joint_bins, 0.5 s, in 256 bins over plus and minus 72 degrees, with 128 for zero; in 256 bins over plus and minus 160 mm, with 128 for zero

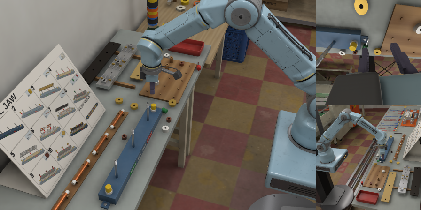R joints -6 42 -2 87 -14 60 -31, 634 41 89, 0 0 -100, 30 -95 0, 45. Torso joints 505. Base. Camera 238 1097 1003, 25 -71 -66, -94 -33 0

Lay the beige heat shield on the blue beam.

147 135 138 116 117 136 82 227 128 128 128 128
